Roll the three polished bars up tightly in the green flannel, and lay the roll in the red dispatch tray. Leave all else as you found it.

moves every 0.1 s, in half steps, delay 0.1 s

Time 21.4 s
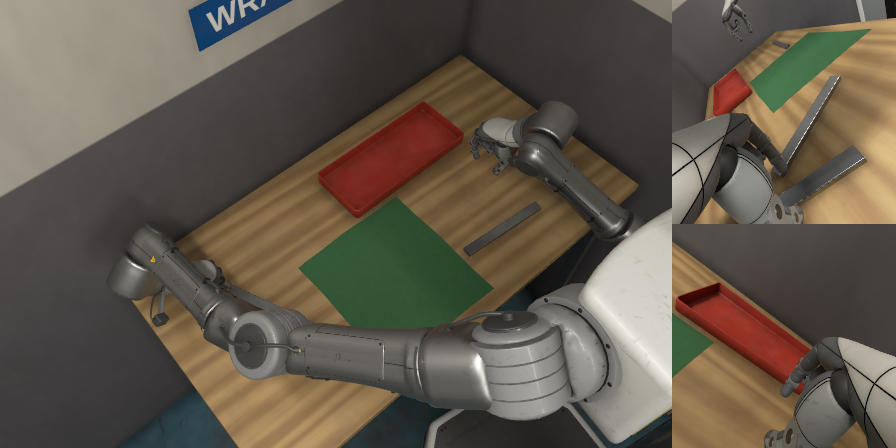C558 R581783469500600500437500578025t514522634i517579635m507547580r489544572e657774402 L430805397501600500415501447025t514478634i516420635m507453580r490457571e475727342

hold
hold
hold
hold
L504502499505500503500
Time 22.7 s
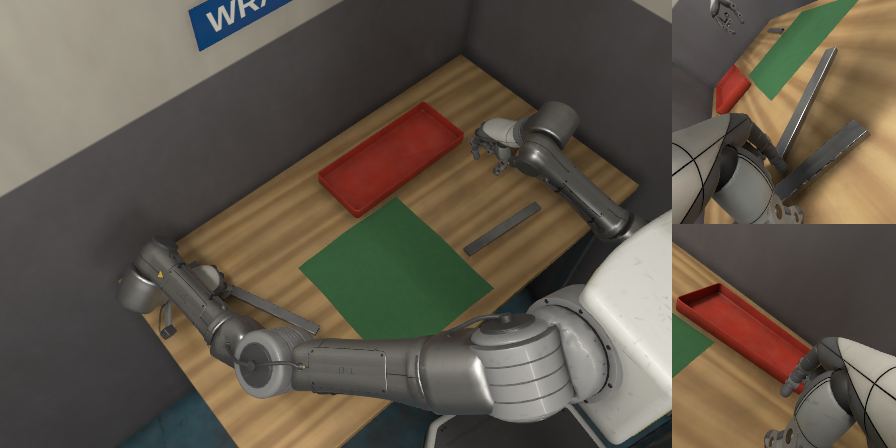C558 R581782468500600500437500578025t514522634i517579635m507547580r489544572e657774402 L429812400491599515415500448025t514478634i517420635m507453580r490457571e477733335

L502506500505500503500
hold
hold
L502506500498498500500
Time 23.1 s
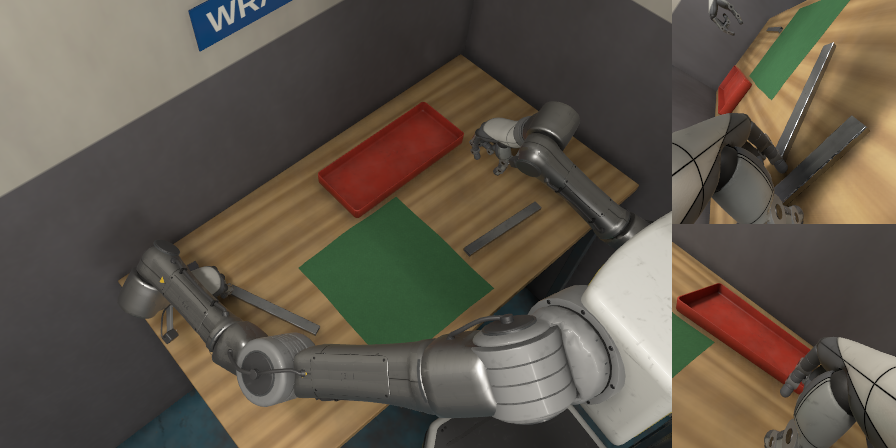C558 R581782468500600500437500578025t514522634i517579635m507547580r489544572e657774402 L429812400489598518415501448025t514478634i517420635m507453580r490457571e477734333

hold
Li499500501
Lt500499500
L504502499t501496500i500504500
L504498499i501506500
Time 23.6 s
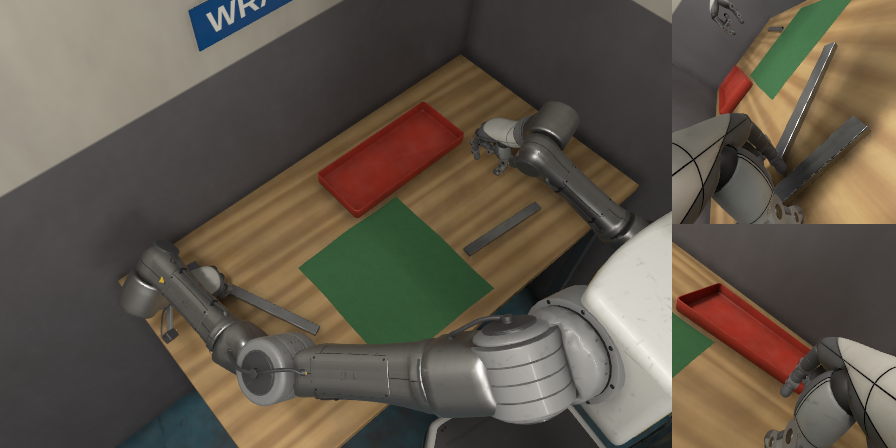C558 R581782468500600500437500578025t514522634i517579635m507547580r489544572e657774402 L428812400490598518415501447024t514477634i516421636m507453580r490457571e477734334

Lt501496500
L502498498t500497500i500506500
Lt501497501i500506500
Lt500497500i500507499
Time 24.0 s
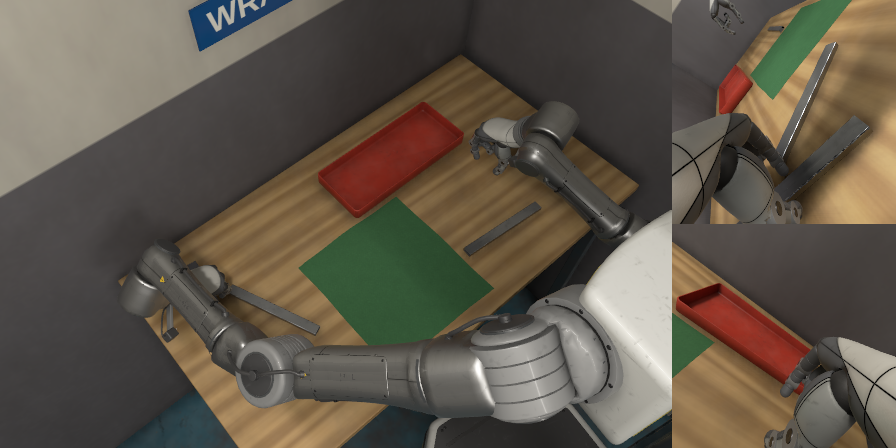C558 R581782468500600500437500578025t514522634i517579635m507547580r489544572e657774402 L428811400490598518415501447018t515473634i516425636m507453580r490457571e477734333

Lt501496500i501507499
Lt501495500i501506500
Li499500500
Lt501496500i500499500
